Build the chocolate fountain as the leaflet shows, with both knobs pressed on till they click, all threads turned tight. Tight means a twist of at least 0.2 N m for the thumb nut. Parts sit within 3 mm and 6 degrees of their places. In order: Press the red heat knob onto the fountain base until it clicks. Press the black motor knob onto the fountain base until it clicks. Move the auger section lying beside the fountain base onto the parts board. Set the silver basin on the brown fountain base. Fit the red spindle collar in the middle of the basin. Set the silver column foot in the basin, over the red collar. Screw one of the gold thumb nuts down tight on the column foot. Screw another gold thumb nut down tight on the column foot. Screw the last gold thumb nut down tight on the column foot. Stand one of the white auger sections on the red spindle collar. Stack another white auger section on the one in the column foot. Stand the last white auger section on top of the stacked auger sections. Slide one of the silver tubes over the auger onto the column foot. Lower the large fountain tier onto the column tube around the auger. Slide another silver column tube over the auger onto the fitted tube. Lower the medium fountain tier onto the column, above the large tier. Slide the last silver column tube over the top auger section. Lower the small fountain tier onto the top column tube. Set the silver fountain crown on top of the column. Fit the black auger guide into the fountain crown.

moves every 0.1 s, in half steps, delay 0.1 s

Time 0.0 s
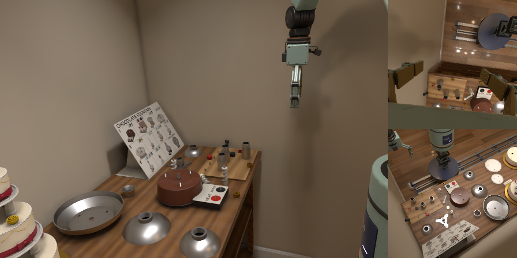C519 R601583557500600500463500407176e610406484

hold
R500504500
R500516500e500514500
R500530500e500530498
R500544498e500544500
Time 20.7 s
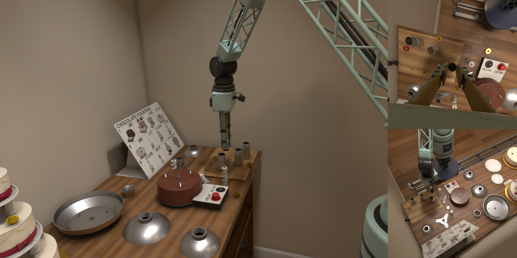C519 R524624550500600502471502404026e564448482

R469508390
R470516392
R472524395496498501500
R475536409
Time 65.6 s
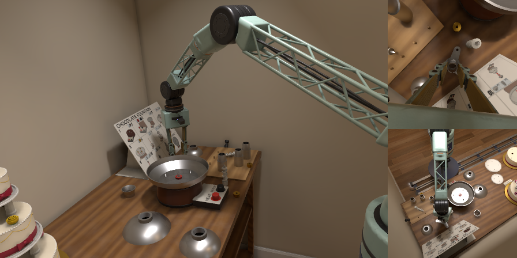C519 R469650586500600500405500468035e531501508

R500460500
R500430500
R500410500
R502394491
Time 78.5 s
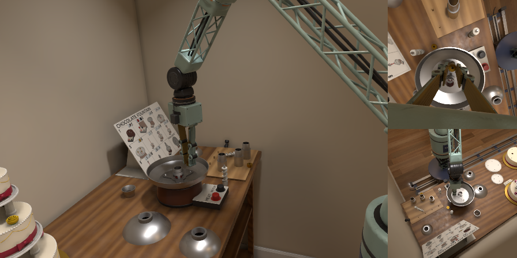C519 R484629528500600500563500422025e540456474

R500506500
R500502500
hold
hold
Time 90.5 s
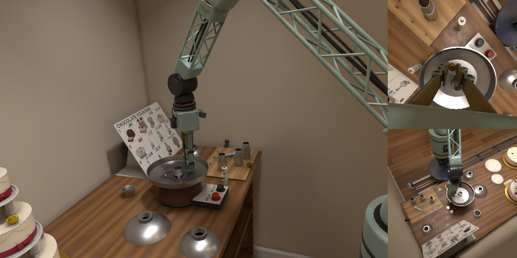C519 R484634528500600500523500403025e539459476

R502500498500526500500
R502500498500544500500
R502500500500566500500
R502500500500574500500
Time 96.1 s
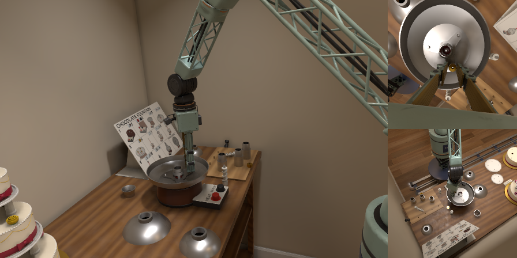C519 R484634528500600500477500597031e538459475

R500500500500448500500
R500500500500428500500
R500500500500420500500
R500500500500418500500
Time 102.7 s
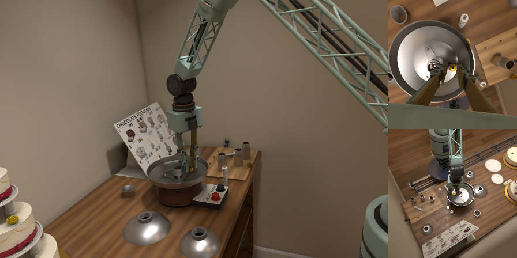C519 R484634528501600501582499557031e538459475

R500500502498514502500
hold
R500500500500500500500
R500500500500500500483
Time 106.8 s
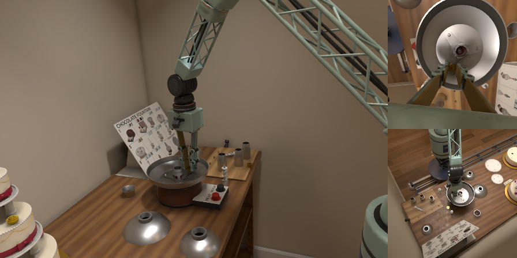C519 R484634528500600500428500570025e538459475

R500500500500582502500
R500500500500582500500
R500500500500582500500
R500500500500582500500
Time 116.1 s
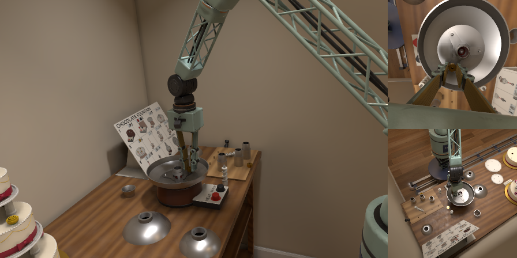C519 R484635528500600500422500563025e538459476

R500500500500582500500
R500500500500582502500
R500500500500582502500
R498500498500582500500
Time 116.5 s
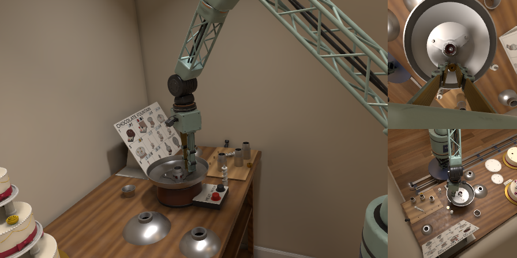C519 R484635528500600500465500594025e538459476

R498500498500582500500
R498500500500582500500
R500500500500582502500
R500500500500570502500
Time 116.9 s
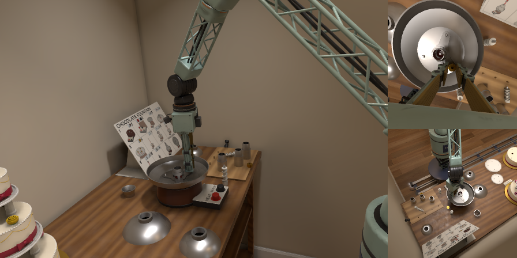C519 R484635528501600500524500597025e538459476

R498500500500538502500
R498500500500512500500
hold
hold
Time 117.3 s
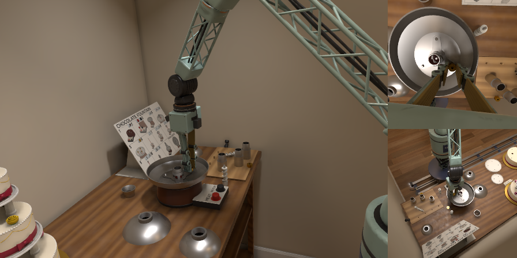C519 R484635528500600500548500588025e538459476

R498500500500498500510
R498500500500498500506
hold
hold
R502500500500488500500
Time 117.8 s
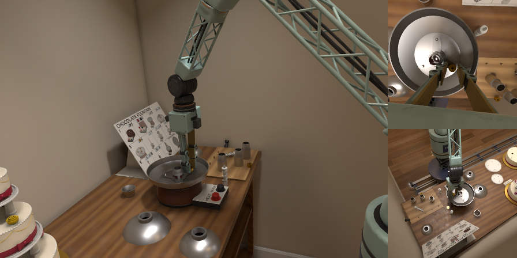C519 R484635528500600500547500588031e538459476

R502500500500456500500
R500500500500428500500
R500500500500416500500
R500500500500416500500
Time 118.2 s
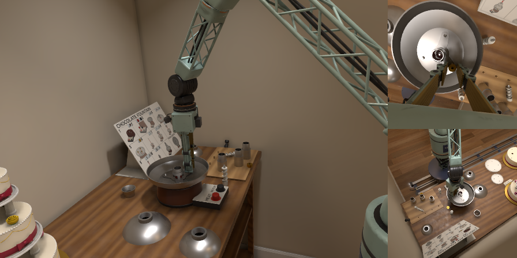C519 R484635528500600500513500599031e538459476

R500500500500416500500
R500500500500416500500
R500500500500416500500
R500500500500416500500
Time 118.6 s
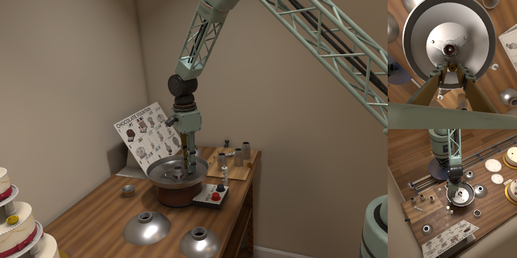C519 R484635528500600500453500588031e538459476

R500500500500416500500
R500500500500416500500
R500500500500416500500
R500500500500416500500
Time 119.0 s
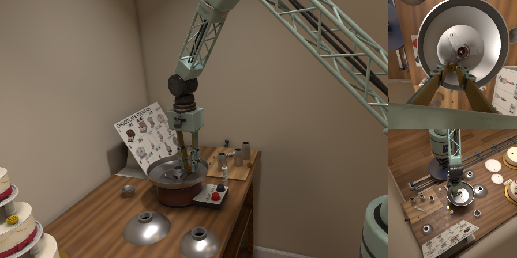C519 R484635528500600500407500537031e538459476

R500500500502416500500
R500500500502416500500
R500500500500416498500
R500500500500416498500
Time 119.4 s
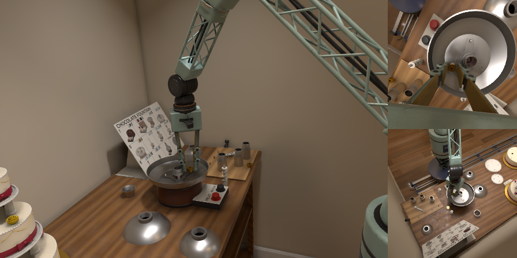C519 R484635528500600501401500484031e538459476

R500500500500416500500
R500500500500416500500
R500500500500416500500
R500500500500416500500
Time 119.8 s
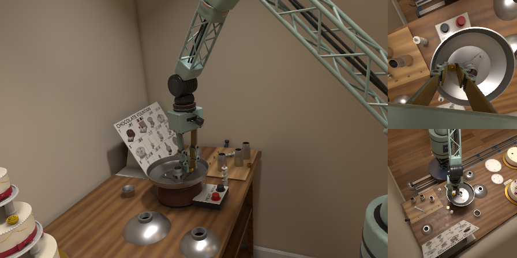C519 R484635528500600500434500425031e538459476

R500498500500416500500
R500500500500418500500
R500500500500416500500
R500500500500416500500
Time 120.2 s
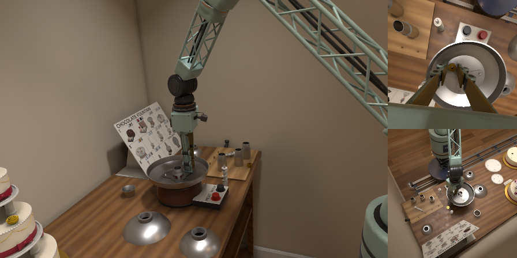C519 R484635528500600500482500402031e538459476

R500500500500416500500
R500500500500416500500
R500500500500416500500
R500500500500416500500
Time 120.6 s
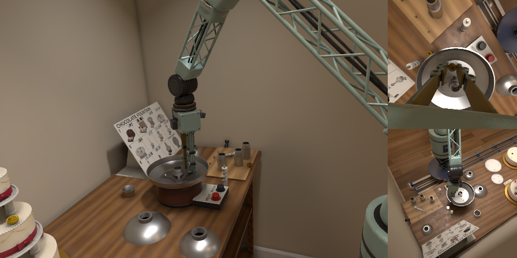C519 R484635528500600500543500410031e538459476

R500500500500418500500
R500500500502416500500
R500500500502416500500
R500500500500416500500
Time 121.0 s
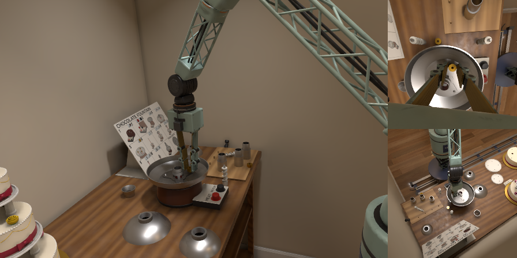C519 R484635528500600501591500458031e538459475

R500500500500416500500
R500500500500416500500
R500500500500430500500
R500500500500460500500
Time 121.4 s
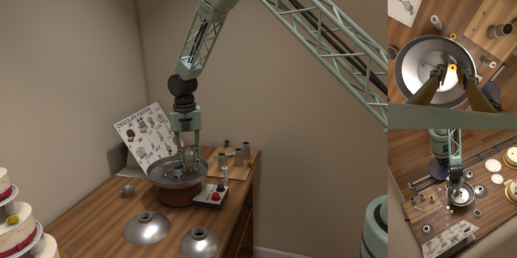C519 R484635528500600500599500516031e538459475

hold
R500500500
R500500502500502500483
hold
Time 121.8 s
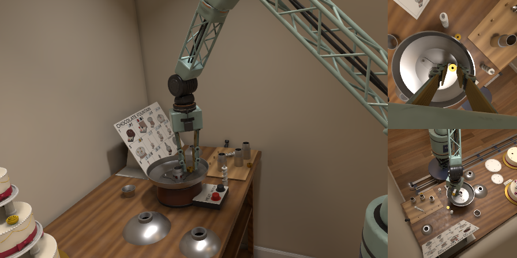C519 R484635528500600500598500521031e538459476

hold
hold
hold
hold
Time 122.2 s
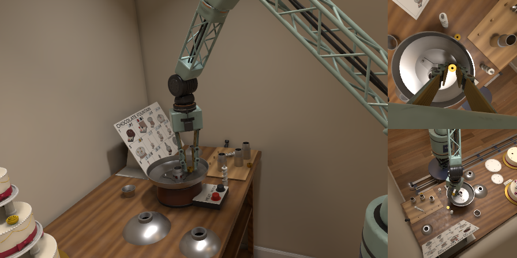C519 R484635528500600500598500521026e538459476

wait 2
R500500498500534500500
R500500498500568500500
R500500498500584500500
R500500500500586500500
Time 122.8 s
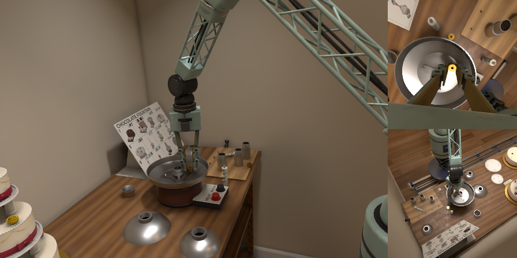C519 R484635528500600501598500482026e538459476

R500500500500586500500
R500500498500584500500
R500500498500584500500
R500500498500584500500
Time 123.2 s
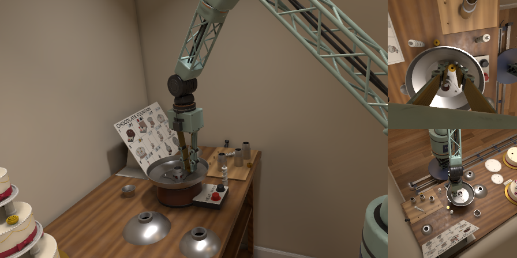C519 R484635528500600501569500428026e538459475

R500500500498584502500
R500500500500584502500
R500500500500584502500
R498500498500584500500
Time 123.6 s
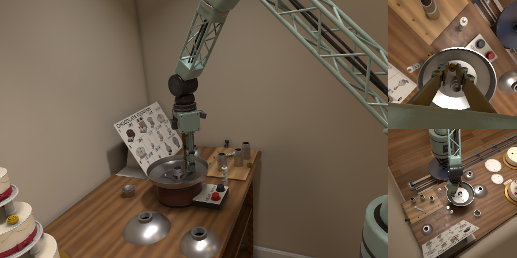C519 R484635528500600500522500402026e538459476

R498500500500570500500
R498500500500548500500
R498500500500534500500
R498500500500528502500
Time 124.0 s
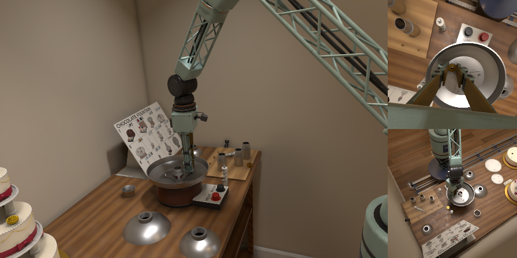C519 R484635528500600500477500403025e538459476

R498500500500526502500
R498500500500526500500
R498500500500528500500
R498500500500528500500
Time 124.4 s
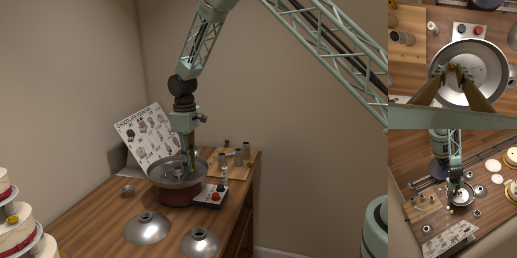C519 R484635528501600500458500409025e538459476

R498500500500526502500
R498500500500526500500
R498500500500528500500
R498500500500528502500
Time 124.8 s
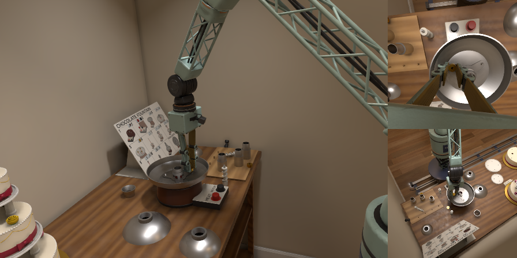C519 R484635528501600500438500422025e538459476

R500500500500526502500
R500500500500526500500
R498500500500528500500
R498500500500536500500
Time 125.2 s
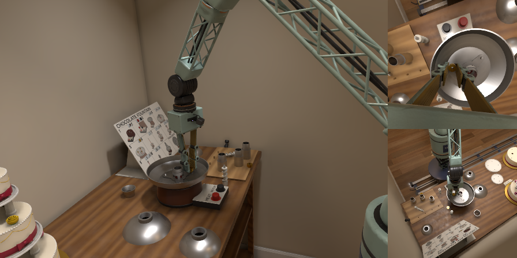C519 R484635528500600500423500436025e538459476

R498500500500556502500
R498500500500576500500
R500500500500584500500
R500500500500584502500
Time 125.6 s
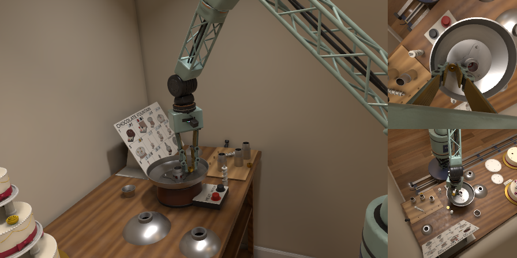C519 R484635528500600500402500480025e538459476

R500500500500584502500
R500500500500584500500
R500500500498584500500
R500500500500584502500
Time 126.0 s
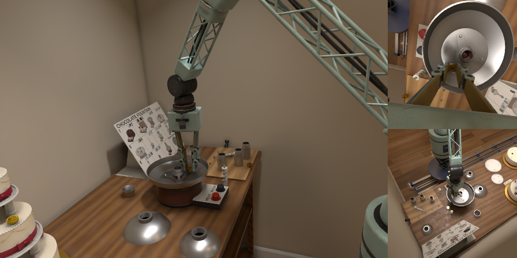C519 R484635528500600500406500534025e538459475

R500500500500584502500
R500500500500576500500
R500500500500476500500
hold
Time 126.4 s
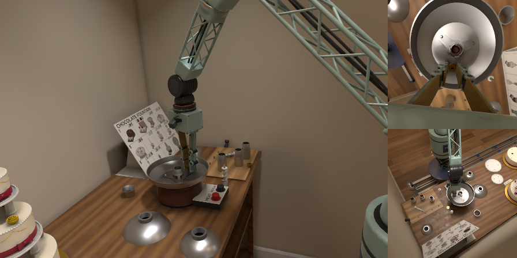C519 R484635528500600500435500576025e538459476

hold
hold
hold
R500500500500518500500
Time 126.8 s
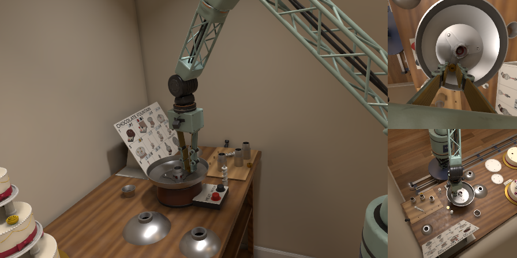C519 R484635528500600500419499558025e538459476

R500500500500536500500
R500500500500546500500
R500500500500548500500
R500500500500548500500
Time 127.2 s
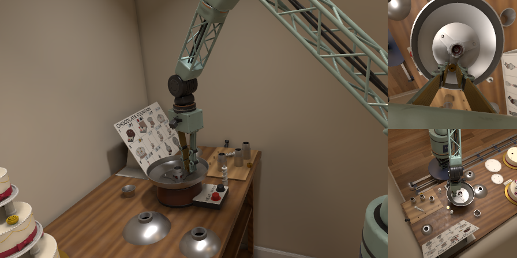C519 R484635528500600500434500575025e538459476

R500500500500546500500
R500500500500530500500
R500500500500514500500
hold
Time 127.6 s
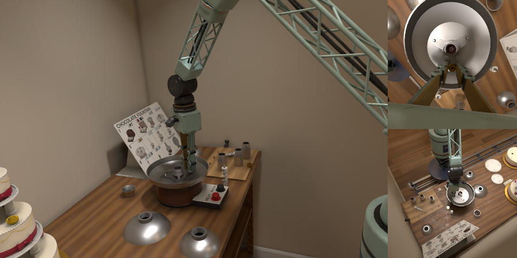C519 R484635528500600500456500590026e538459476

hold
R500500500500500500510
R500500500500500500506
hold
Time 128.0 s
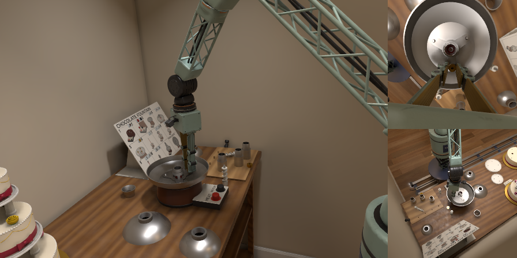C519 R484635528500600500456500590030e538459476

hold
R500496500
R500482500
R502466500
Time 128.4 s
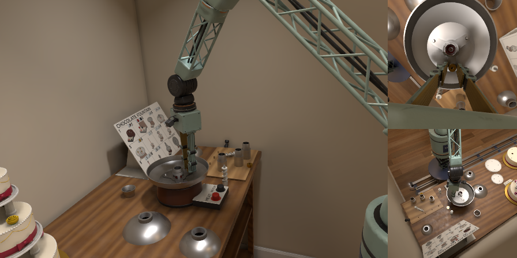C519 R484634528500600500456500590032e538459476

R504460501500496500500
R505462505500494500500
R509470506500490500500
R512474508500486500500
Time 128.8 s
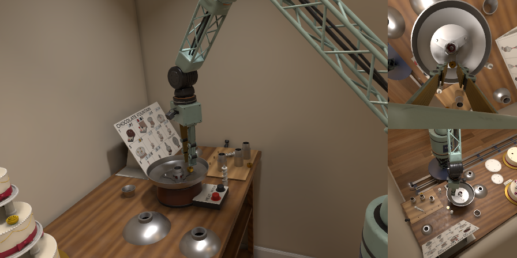C519 R485626529500600501453499588032e541455473

R518474510500482500500
R525472513500478498500
R537468519500470498500
R544470526500466500500
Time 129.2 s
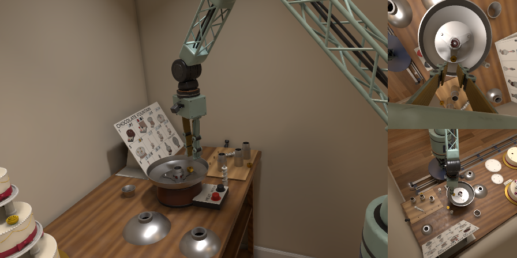C519 R490620532500600501438499578032e548450472

R554476532500464500500
R557482531500462498510
R558488533500462498500
R558490533500462498500
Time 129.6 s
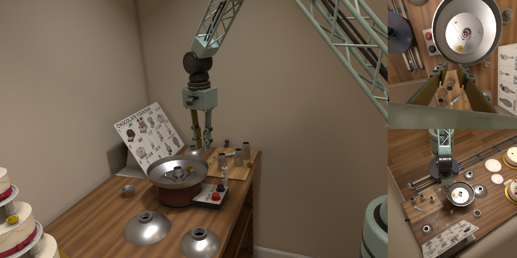C519 R501616537499600501421499561037e554447473

R558496535500462498500
R558500533500462498500
R558504533502462498500
R560506533502462498500
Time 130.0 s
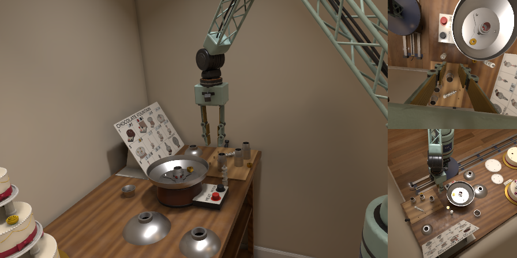C519 R514615545499600500406499533042e563446478

R558508533502462498500
R558510533502462498500
R558514533502462498500
R558518533500462498500
